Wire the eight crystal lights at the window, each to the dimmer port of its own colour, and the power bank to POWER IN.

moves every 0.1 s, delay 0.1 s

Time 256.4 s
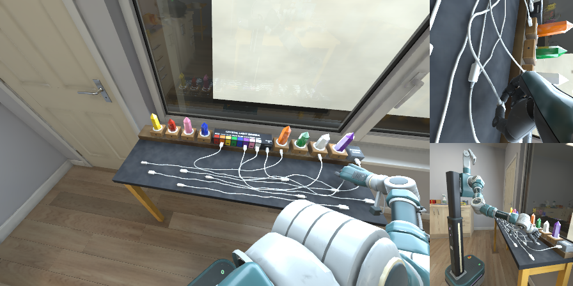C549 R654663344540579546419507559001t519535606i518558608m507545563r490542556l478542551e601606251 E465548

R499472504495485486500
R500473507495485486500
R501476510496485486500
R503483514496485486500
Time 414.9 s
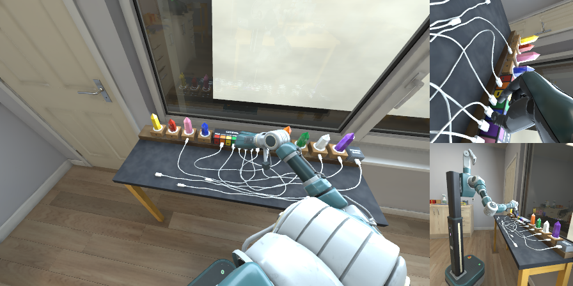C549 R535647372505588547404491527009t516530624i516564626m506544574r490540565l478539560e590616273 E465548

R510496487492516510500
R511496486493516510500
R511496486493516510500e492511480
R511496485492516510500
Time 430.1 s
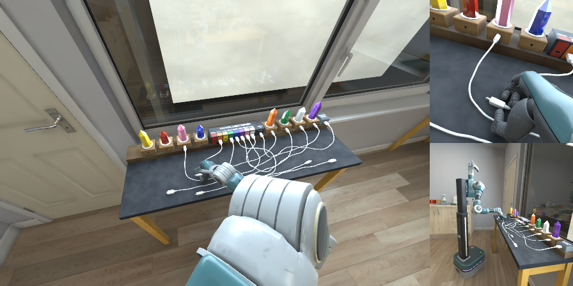C549 R483675349457590493485500599009t518530606i518564608m506543574r490540566l479539560e567627270 E442548

R500500499
hold
Rt499500501
hold
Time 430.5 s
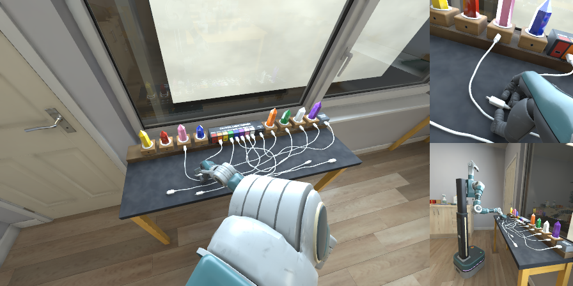C549 R483675350457590493485500599009t518530606i518564608m506543574r490540566l479539560e567627270 E442548

hold
hold
R499499499500504500500t499501500i500498500
R498499499500507500500t499505500i500495500
R498499499500506500500t500505500
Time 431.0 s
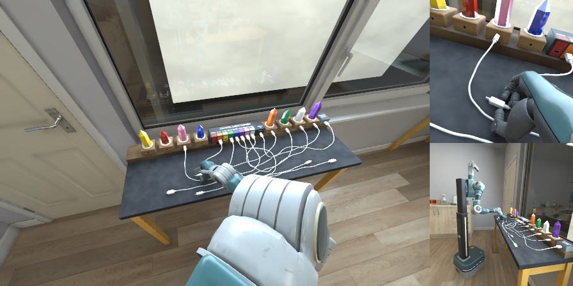C549 R482675349457590496491501600005t517533607i518561608m506543574r490540566l479539560e565629268 E442548

Ri500495500
Ri501495500
Rt501501498i501496498
Rt501511493i502488492m500500498r500500498l500501498
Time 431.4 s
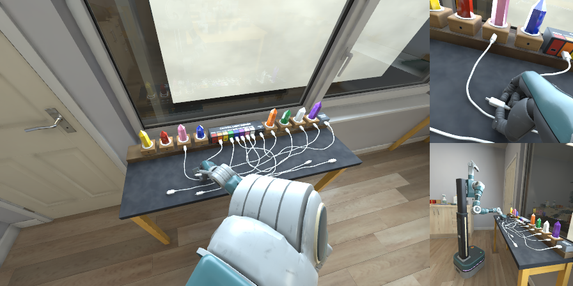C549 R482675349457590496492501600002t518534607i519558608m507543574r490540566l479539560e564629267 E442548

Rt502521487i504480486m500500497r500500497l501500497
Rt503523486i505479485m500500497r500500497l501500497
Rt503523485m500500497r500500497l501501497
Ri505478484m500500497r500500497l501500497
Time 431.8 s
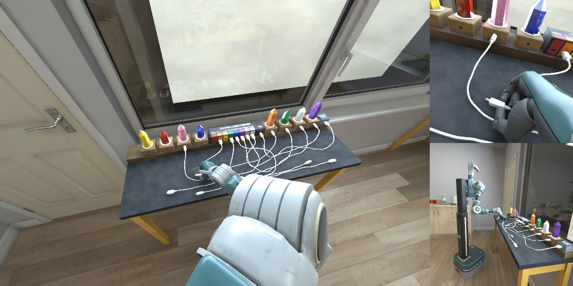C549 R482675349457590496492501600001t518535606i518557608m507543570r490540563l479539556e564629267 E442548

R500498499t503524484m500500497r500500497l500500498
R499489499i505477483m500500497r500500497l500500498
R499479500500501500500
R499475500500508500500m500500497r500501497l500501498
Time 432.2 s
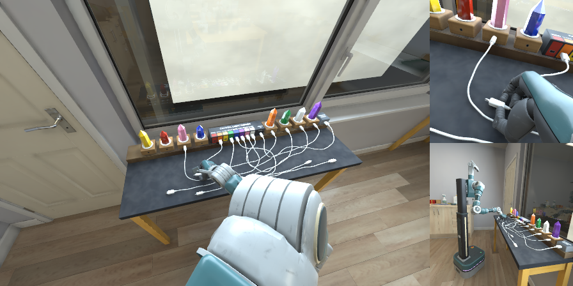C549 R482671349457590496493501600000t518535607i519557609m507543567r490540559l479540554e564629267 E442548

R499476499500515500500e486508491
R499477499500519500500e484508493
R499476502500520500500t503525483i505477482m500501498r499501499l500501499e486507502
R500477506500520500500e485507509
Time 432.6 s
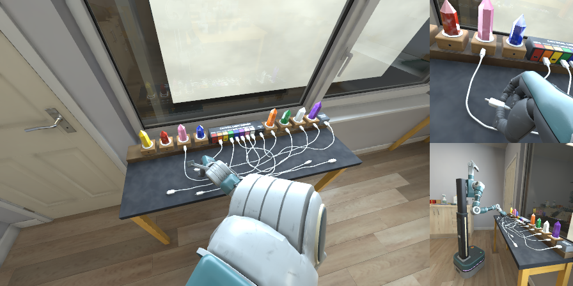C549 R483661350457590506516501599000t518535607i519557609m507544564r490541557l479541552e558632264 E442548

R501478511500520500500e486506517
R503483517500520500500m500501499r500502499l500501499e485506522
R503487521500520500500e477508520
R503493524500520499500e470510516
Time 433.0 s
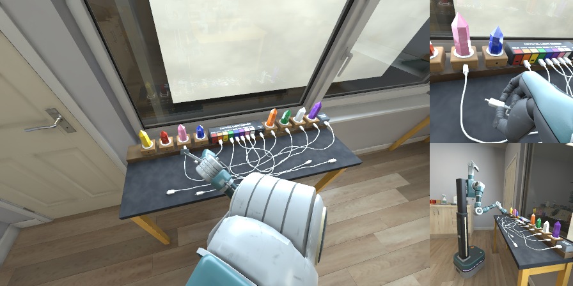C549 R484653358461590519546501589001t517535607i519557609m507545562r490543556l478542551e552635271 E442548

R503496524500520499500e466509515
R503500524499520500500e468507516
R503500523500520500500e473504520
R503501523500520500500e475502521
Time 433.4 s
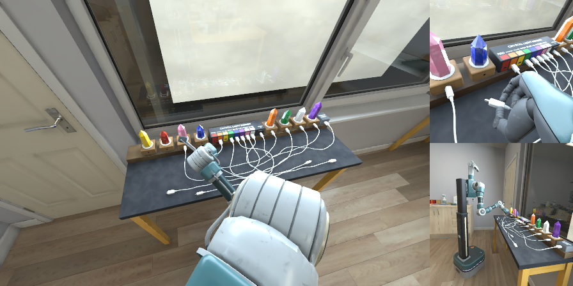C549 R485654367467590527566502575001t517535607i519557609m507545562r490543556l478542551e539638277 E442548

R503501521500519499500e478500523
R502503519500520500500e476499521
R501504517500520500500
R500506515500520500500
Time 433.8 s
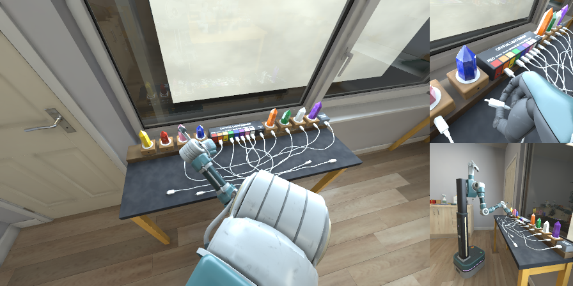C549 R487655376477591536586502551001t517535607i519557609m507545562r490543556l478542551e529638285 E442548

R500507512500520499500
R499509508500520499500
R499510505501518500500
R499512504501513500500
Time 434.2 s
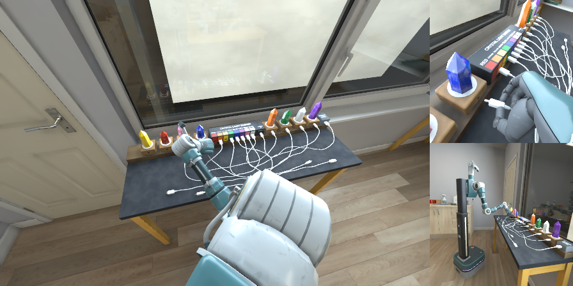C549 R487659380487591540596501529001t517535607i519557609m507545562r490543556l478542551e517637288 E442548

R499513504500507500500
R499509502
R500503500
hold
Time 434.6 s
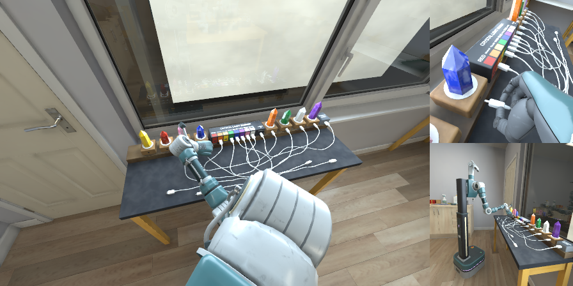C549 R486663381490591541597501523001t517535607i519557609m507545562r490543556l478542551e514637289 E442548

hold
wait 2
R501499499
hold
R501499498
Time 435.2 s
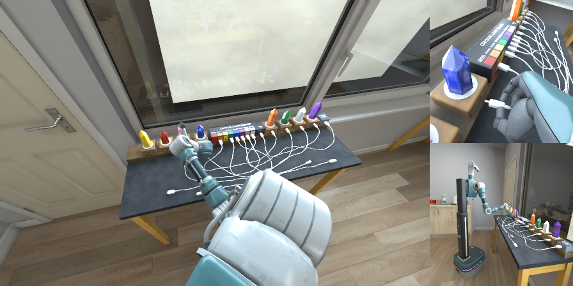C549 R487662381490591541597501523001t517535607i519557609m507545562r490543556l478542551e515637289 E442548

R501499498
hold
hold
R498498501501506500500
R496498504501511500500
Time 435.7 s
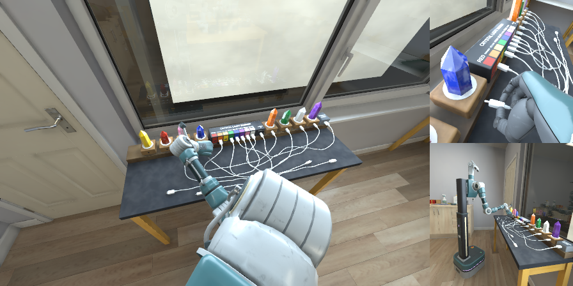C549 R487662381491591541598501520001t517535607i519557609m507545562r490543556l478542551e514637289 E442548

R496498504501510500500e486495512
R499499503
R501499502
R500499502
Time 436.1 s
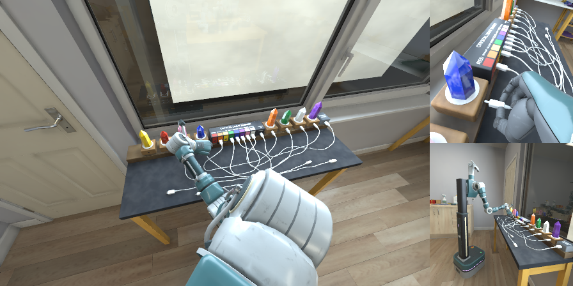C549 R486662383495590542599500512001t516535607i519557609m507545562r490543556l478542551e510635292 E442548

R499499502
R499499502
R499498502
R499498503
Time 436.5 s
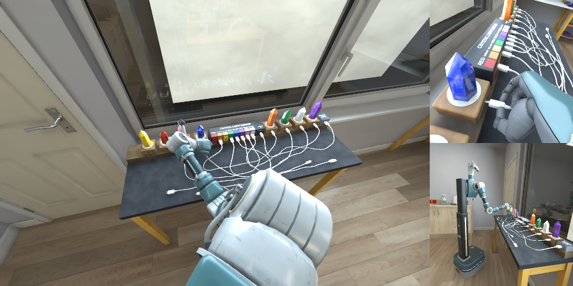C549 R486662384495590542599501512001t516535607i519557609m507545562r490543556l478542551e510635293 E442548

hold
hold
Rt507524484
hold
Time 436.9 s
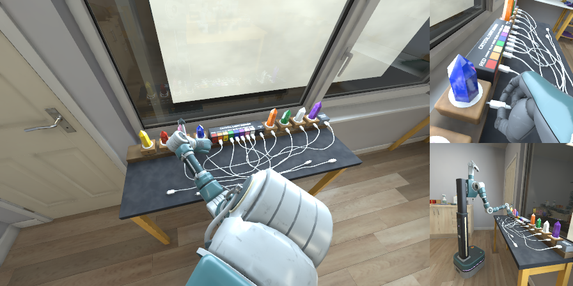C549 R485662385495590542599501512001t515536606i519558609m507545562r490543556l478542551e509635294 E442548

hold
R499500501500500500500t508527480i507474477
R499500502500501500500t508528479i507473476
R498500503
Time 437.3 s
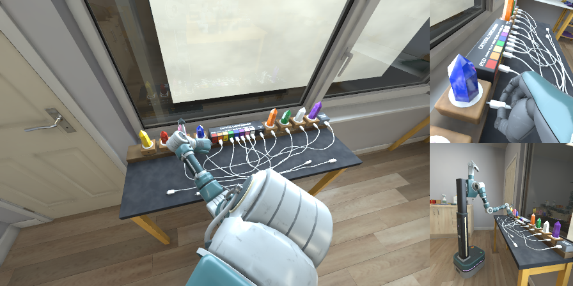C549 R485662385495591542599501511001t515536606i518558609m507545562r490543556l478542551e509635294 E442548

R498500504500502500500
R498500505
R498499505501502500500
R498499505501502500500
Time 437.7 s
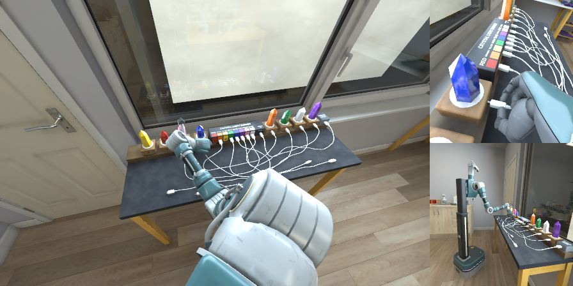C549 R485662386496591542600500508001t516536606i518558609m507545562r490543556l478542551e507634295 E442548

R498498505
hold
hold
hold
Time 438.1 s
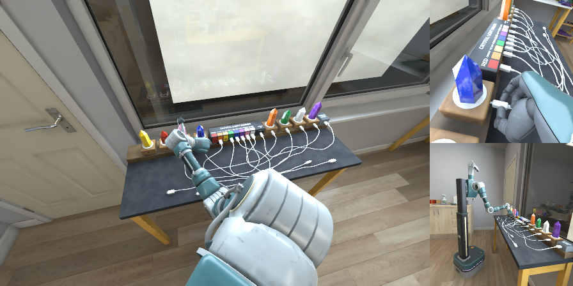C549 R485662387497590543600500507001t516536606i518558609m507545562r490543556l478542551e506634296 E442548

R500499501t506522486i506477484
R500499500t502508496i502491495
R500499498t500499500i500501500
R501500497
R501500493500498501500t500498500i500502500
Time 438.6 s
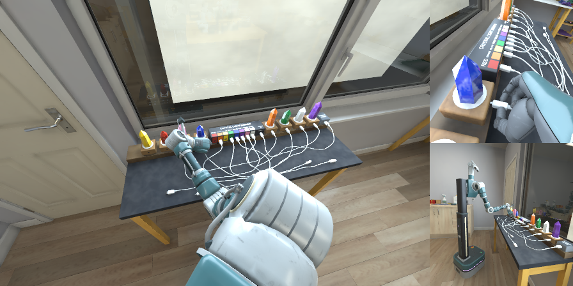C549 R485662386497590543600500507002t516535606i518559609m507545562r490543556l478542551e507634295 E442548

R502501488499494501500t500497500i499502500
R503501485499491501500t500494500i499506499m500499502r500499501l500499501
R503500486500489500500t501496500m500499506r500499502
R502500491500492500500t501498500i500502499m500500507r500498506l500499504
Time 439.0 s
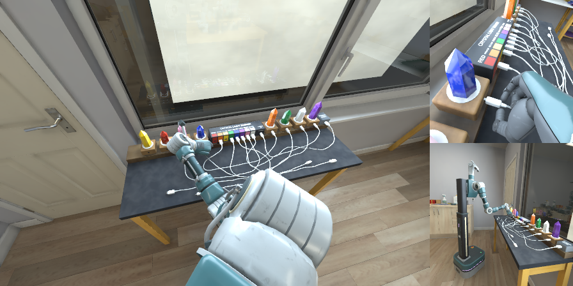C549 R486663381490591541598502520010t516530606i517565609m507544566r490542557l478541552e512636290 E442548

Rm500500506r500499504l501497505
Rt501501500m500500505r500497504l501498506
Rm500499504r500498503
Rm500499503r500499503
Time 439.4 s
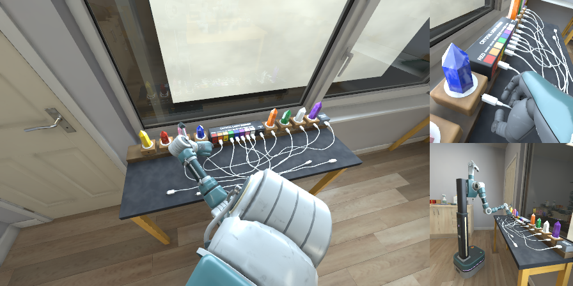C549 R486663381490591541598502521009t517530606i518564608m507544572r490539563l479539558e514637289 E442548

Rt500504500i500494500r500501503l500500502
R500499500i501494500
R500500500t500504500i501494500
R500500500
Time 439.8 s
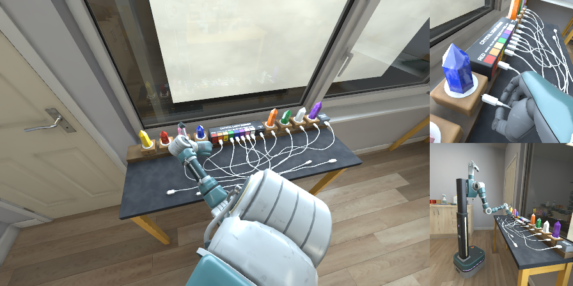C549 R486663381490591541598502521002t517534606i518558608m507543574r490540565l478539560e513637289 E442548

R500499500
R500498502t500502500
R500498503t500498500i500499499
R499498504t501502498i501495497m500501499r500500499l501500499
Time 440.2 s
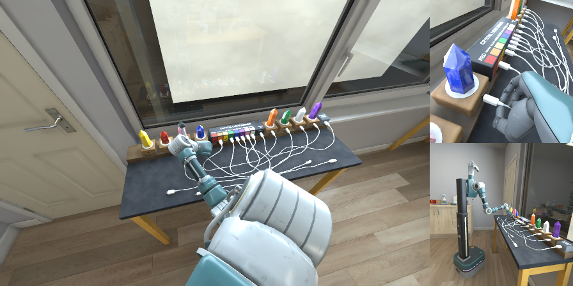C549 R486663382490591541598502521000t517536607i518557608m507543574r490540566l478539560e513637290 E442548

R498498506t501507495i502490494m500500497r500500497l501500497
R498498507t502513492i503486492m500500497
R498498507t502513492i503487493m500500497r500500497l501500497
Rt502513493m500500497r500500497l501501497
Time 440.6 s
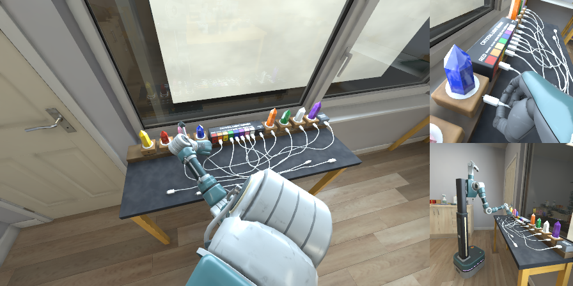C549 R485663383490591541598502520000t518536605i519554606m507543570r490540562l479539557e512636292 E442548

Ri502488494m500500497
Rt501512494i502489495m500500497r500500497l500500498
Rt501510494m500500497l500500498
Rt501508496i501492497m500500497r500501497l500500498
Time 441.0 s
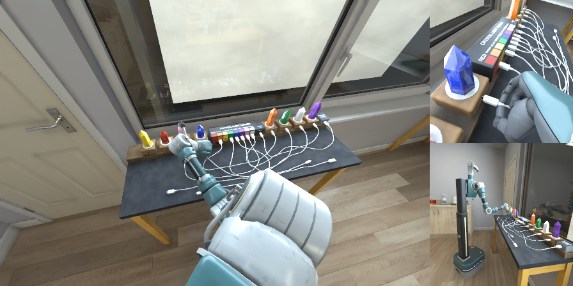C549 R485663383490591541598502520000t517536606i519554606m507543566r491540559l479540553e512636292 E442548

R497498507t501506496i501494498m500500497l500501498
R496498508t501504497i501495499m500501498
R496498509t501503498i501497500r499501499l500501499
R496497510t500502499i500497500m500501500r499502500l500501500
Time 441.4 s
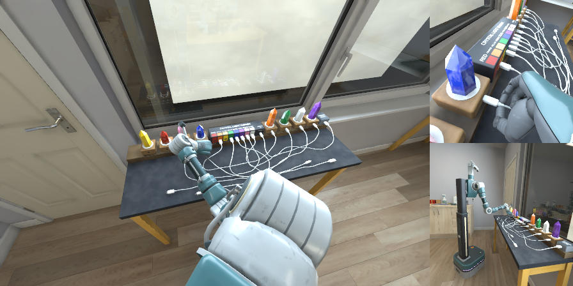C549 R485663384490591540598501520000t517536606i520554606m507544563r490541557l479541552e512636292 E442548

Ri500498500m500500502r499501501l500500501
Rm500500503r500500503l500500502
Rt501501500i500498501m500499504l501499503
Ri500498501r500500503
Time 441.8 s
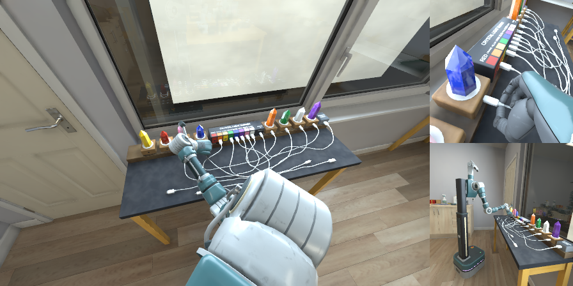C549 R485663384490591540598502520000t517536606i519554606m507544566r490541559l478541554e512636293 E442548

Rt500501499m499500502r500500502
R496497507i500498500m499500502l500500501
R497497504t500499500i500501500m500500502r500500502l500500502
R498498501i499504500m500499504l500499504
